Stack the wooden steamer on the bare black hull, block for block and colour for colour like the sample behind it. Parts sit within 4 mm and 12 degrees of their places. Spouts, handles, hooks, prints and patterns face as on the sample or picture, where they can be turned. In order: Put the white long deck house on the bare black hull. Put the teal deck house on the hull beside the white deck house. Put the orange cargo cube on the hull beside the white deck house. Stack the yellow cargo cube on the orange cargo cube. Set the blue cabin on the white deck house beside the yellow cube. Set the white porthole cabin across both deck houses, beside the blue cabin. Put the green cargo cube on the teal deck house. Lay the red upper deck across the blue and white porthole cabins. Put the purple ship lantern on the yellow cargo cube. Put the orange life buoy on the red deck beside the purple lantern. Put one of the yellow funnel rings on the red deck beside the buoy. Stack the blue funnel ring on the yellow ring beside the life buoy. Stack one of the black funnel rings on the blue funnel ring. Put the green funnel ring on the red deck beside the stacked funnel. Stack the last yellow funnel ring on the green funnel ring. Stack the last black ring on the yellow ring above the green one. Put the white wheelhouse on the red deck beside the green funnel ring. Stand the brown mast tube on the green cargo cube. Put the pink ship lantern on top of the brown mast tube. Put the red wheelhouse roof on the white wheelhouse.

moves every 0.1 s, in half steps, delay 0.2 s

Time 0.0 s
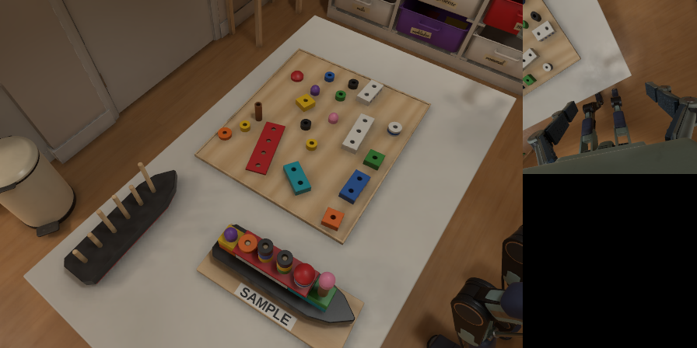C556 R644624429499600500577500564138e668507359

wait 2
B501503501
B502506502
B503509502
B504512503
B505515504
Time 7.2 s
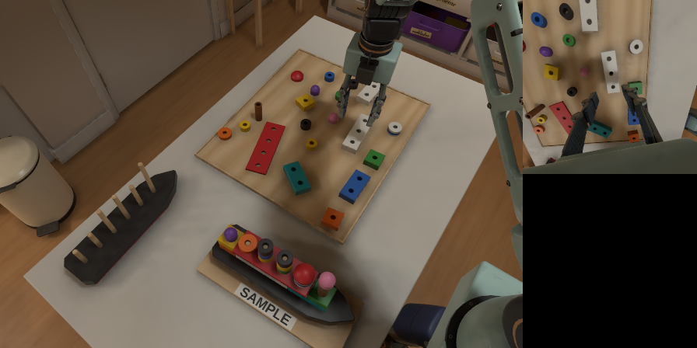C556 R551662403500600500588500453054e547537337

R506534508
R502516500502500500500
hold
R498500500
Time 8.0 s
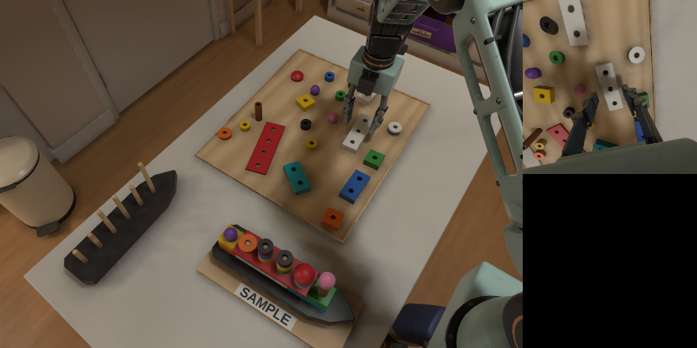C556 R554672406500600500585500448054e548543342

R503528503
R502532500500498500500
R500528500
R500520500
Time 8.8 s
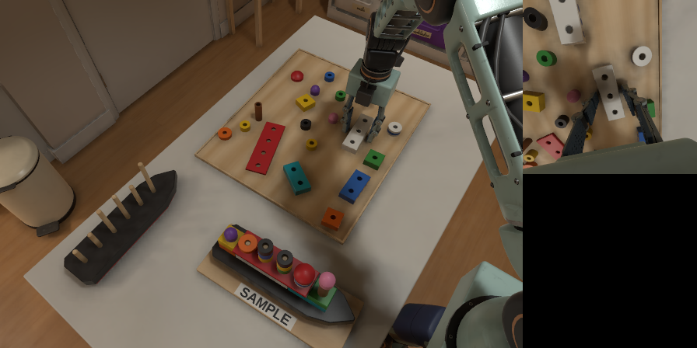C556 R555680406500600500586500449054e548548345

R500500500500500500470
hold
hold
hold
hold
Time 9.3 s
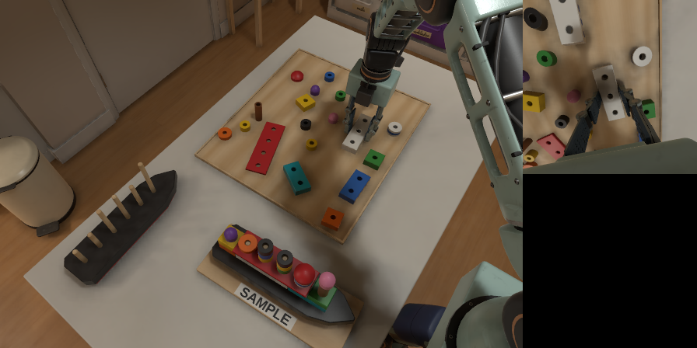C556 R555680406500600500586500449038e548548345

hold
R500498500
R500486500
R497472497
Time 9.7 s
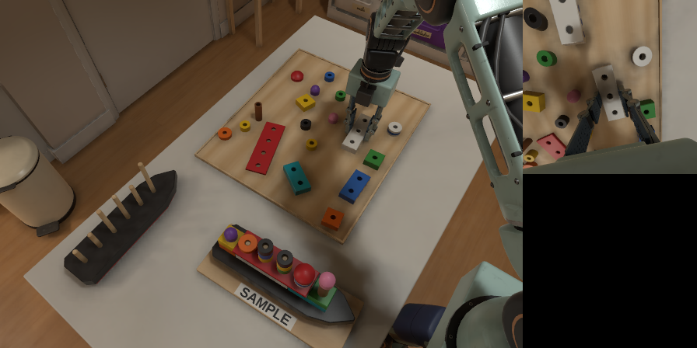C556 R555680406500600500586500449037e548548345

R483458492
R465452483
R439456471
R419464461500502500500
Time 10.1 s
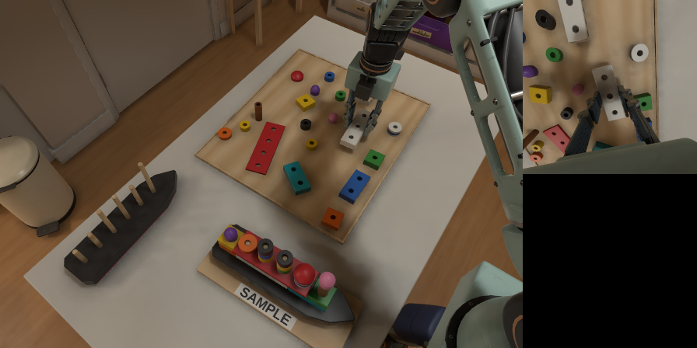C556 R549670404500600500586500449037e546542341

R408472457
R406474456
R406476454498502500500
R404474456
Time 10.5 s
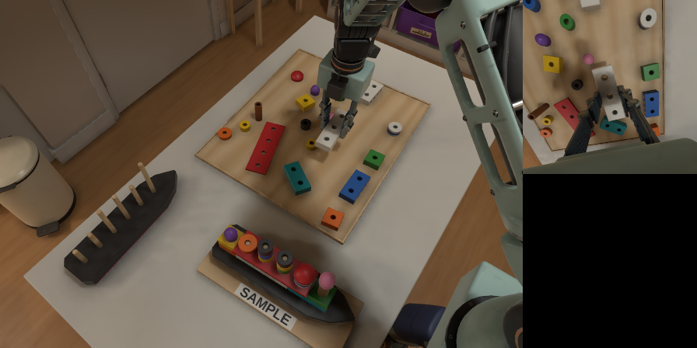C556 R529664394500600500585500448037e536535331

R404474456
R408474457500502500500
R406476454
R404474454
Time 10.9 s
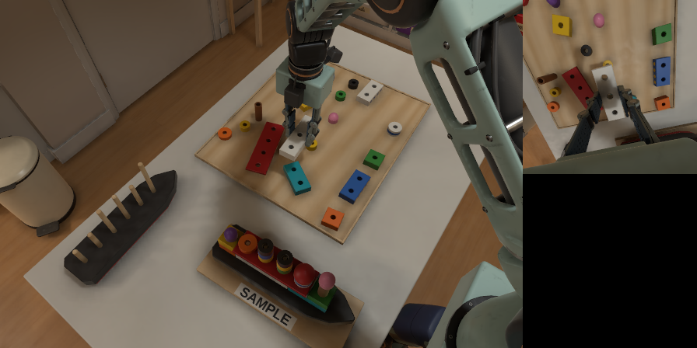C556 R511659385500600500585500447037e526531321

R406474456
R406474456500502500500
R406476456
R404476456500502502500
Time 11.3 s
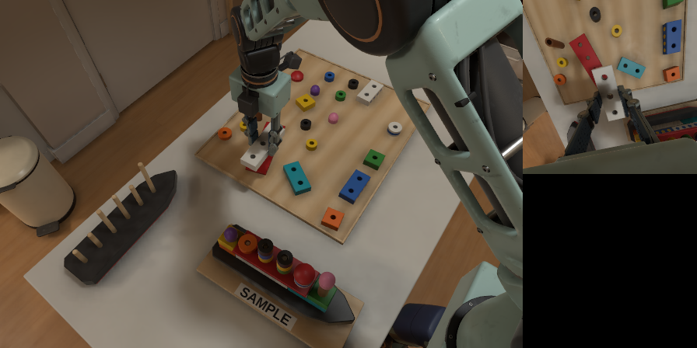C556 R490653375501600500584500446037e518530312

R406476456500502502500
R406474456
R404474454
R406476456500502500500
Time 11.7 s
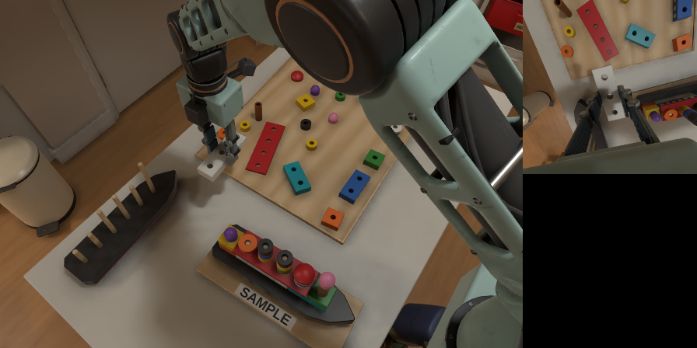C556 R466647363500600500583500445037e511532304

R404476456
R404480456
R406486456500502502500
R404490456
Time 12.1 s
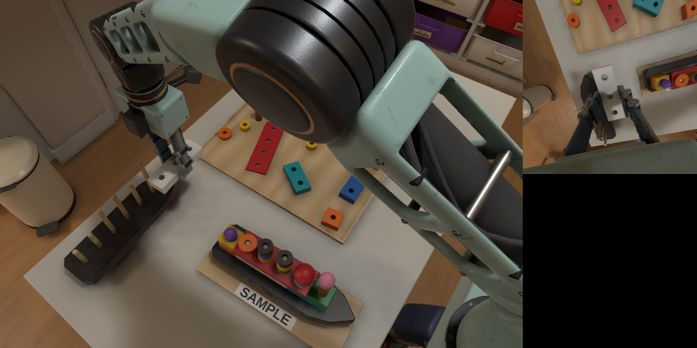C556 R447643354501600500583499444037e504537298

R402496453
R404500454
R413508460
R430514468501502502500
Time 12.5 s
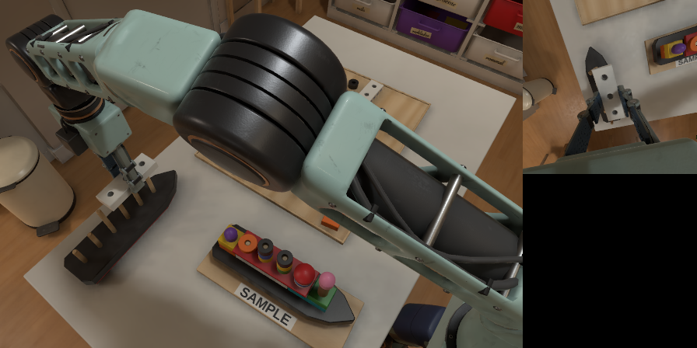C556 R424642343501600500582499443037e495549296

R453520480
R476522490500500502500
R492514498
hold
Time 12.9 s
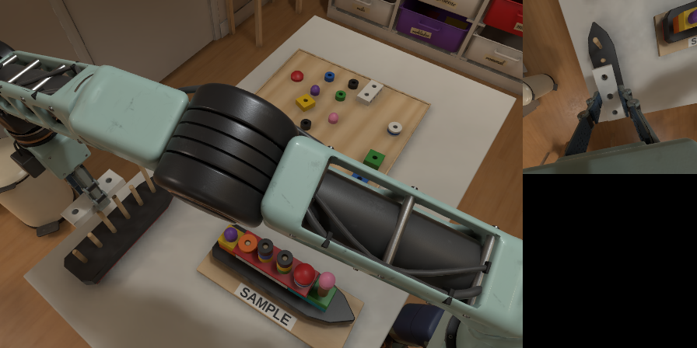C556 R415645339501600500582500443037e490560296

R500498500
hold
R500502498
R501508494
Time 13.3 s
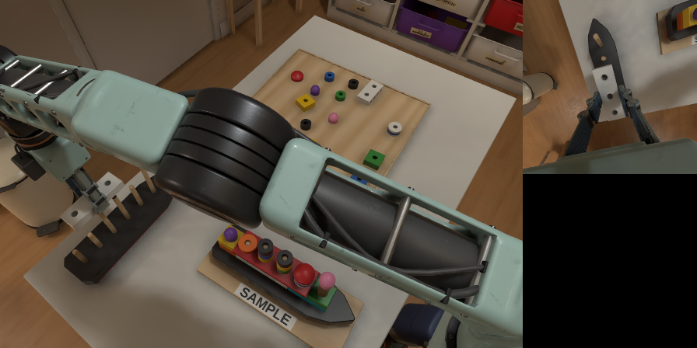C556 R415646339500600500582500443037e490560296

R500514490500498500500
R500516492
R499512494
R499512496
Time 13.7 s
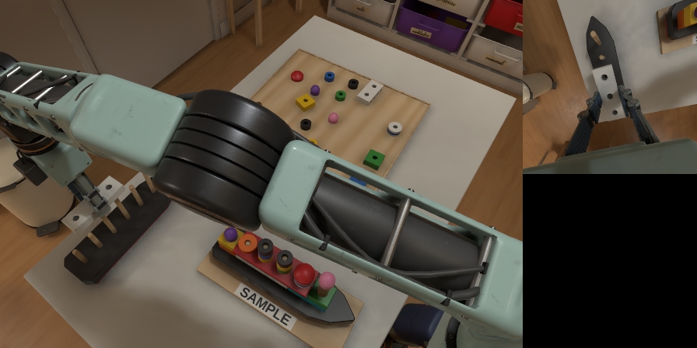C556 R415649337500600500583500444037e490560295

R500514498
R500522500
R500528500
R500536500
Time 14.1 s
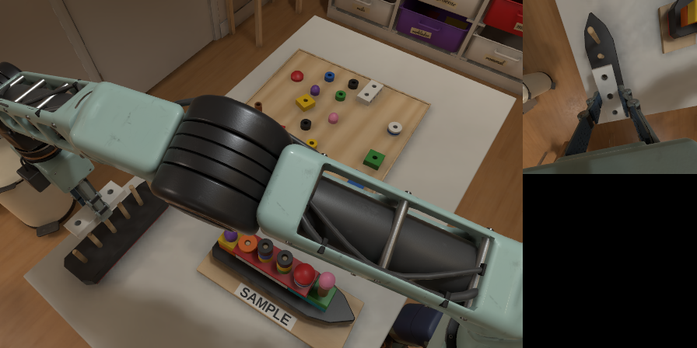C556 R415652337500600500583500444037e489561295

R500542500
R500548500
R500552500
R502554500
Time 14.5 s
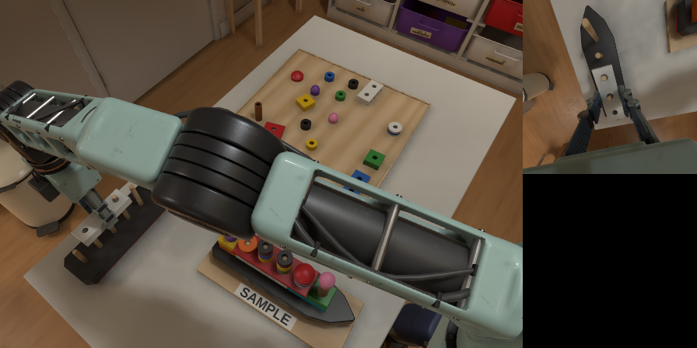C556 R415661337500600500583500444037e488566296

R500550500
R500538500
R500524500
R500510500
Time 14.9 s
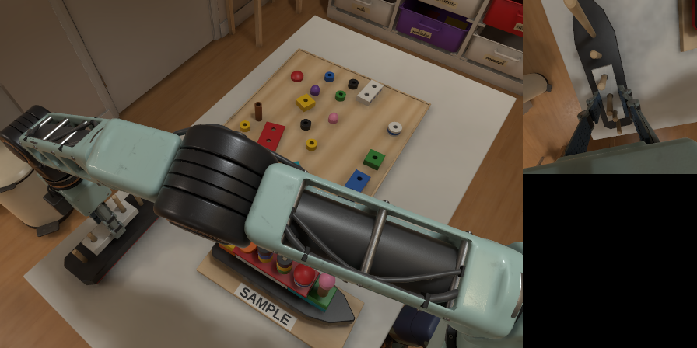C556 R415672337500600500583500444037e487572296

hold
hold
R500502500500500500517
hold
hold
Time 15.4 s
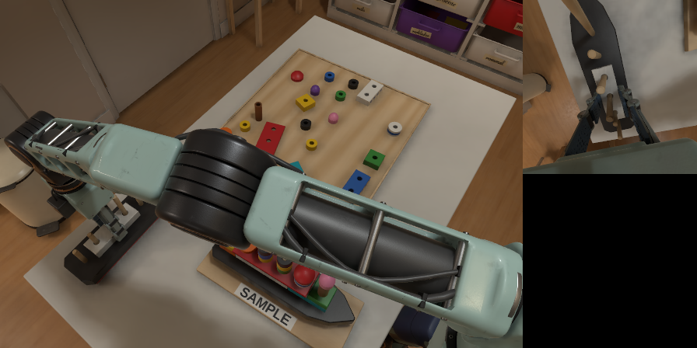C556 R415673337500600500583500444037e487572297

hold
hold
hold
R500492500
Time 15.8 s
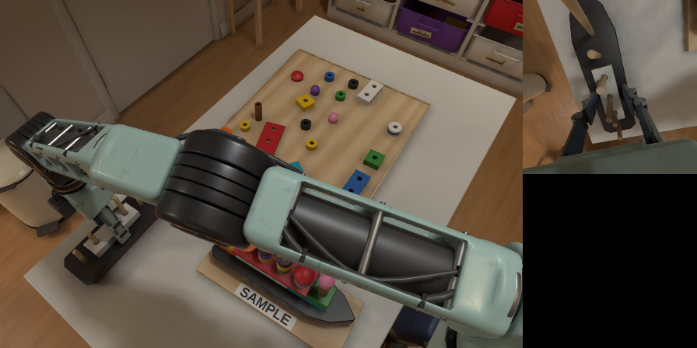C556 R415673337500600500583500444054e487572297

R500480500
R500462500
R500444500
R500432500
R500422500
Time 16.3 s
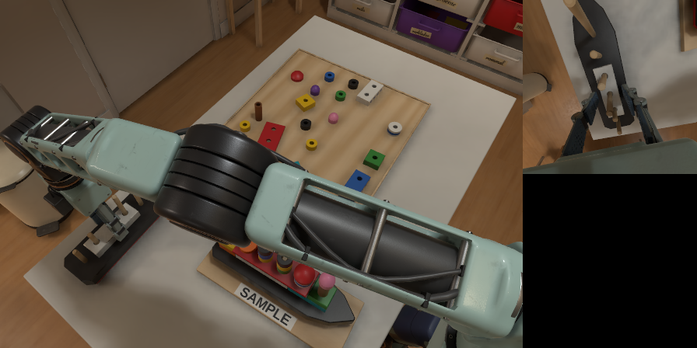C556 R415667337500600500583500444054e488567296

R504426501
R507434504
R524444510500496498500
R551460519500492498500
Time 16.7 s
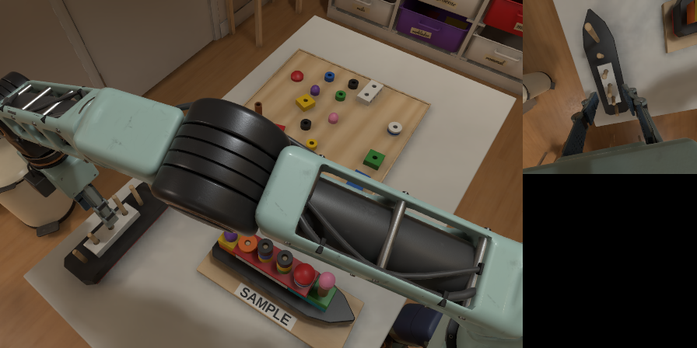C556 R416651337500600500583500444054e490559295

R574474526500484500500
R589486530500478500500
R595494534498474500500
R597496534499472498500
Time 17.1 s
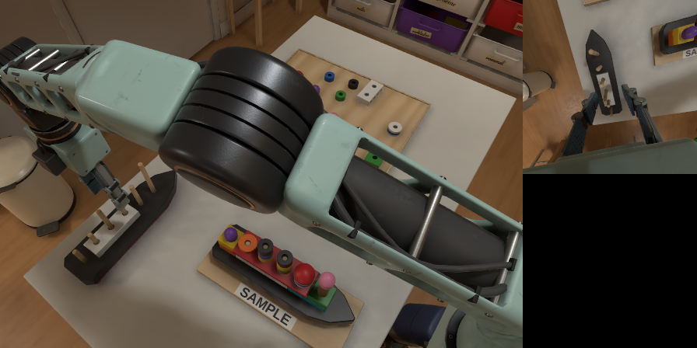C556 R428643342499600500587501451054e498543294

R595502534500470498500e541454510
R593514531500470498500e538462513
R597524534499470498500e538470522
R595528534498470500500
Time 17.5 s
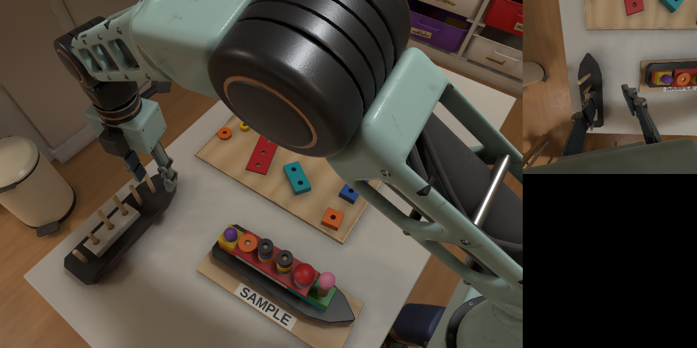C556 R449643349499600500596501472054e508532297

R595528534500472500500
R595528534500470498500
R593530533500470498500
R593530533498470500500
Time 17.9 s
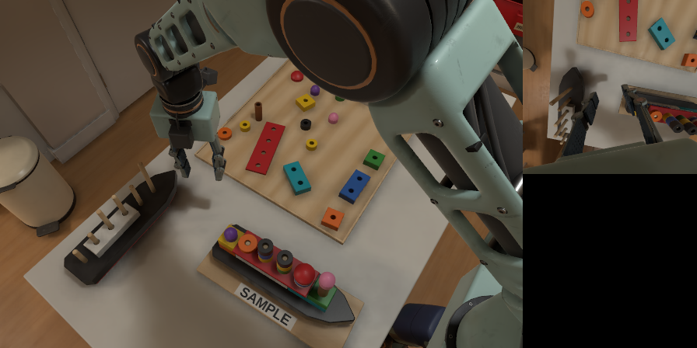C556 R470649357499600500600501494054e516527304

R595530534498470500500
R592530535500472500500
R593532533500472500500
R591532533500474500500
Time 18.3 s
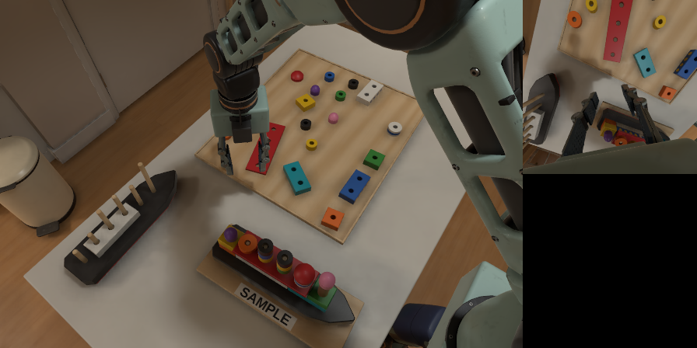C556 R494657366500600500598500519054e525525313

R581536530500482498500
R567546523500490498500
R544546515
R523538508
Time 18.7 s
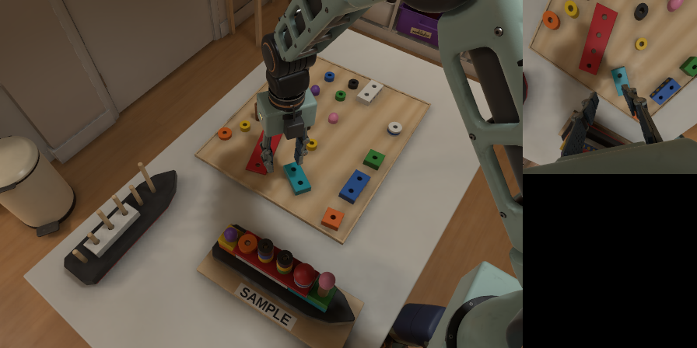C556 R510664372500600500595500533054e532527322

R506522501500500500500
R500508500
hold
hold
